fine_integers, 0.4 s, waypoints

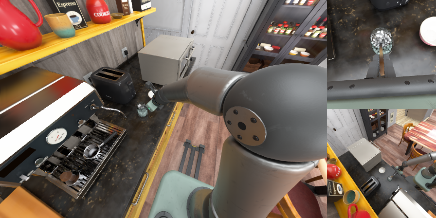R 366 420 1034, 13 59 -79, 98 -22 0, 9. Base. Camera 4 178 1521, 60 24 -76, 37 -93 0
36572,42038,103400,-20662,-16504,-7001,921,0,0,0

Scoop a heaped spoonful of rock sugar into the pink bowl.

36393,41154,102915,-19412,-15631,-8499,7,1,-1,0
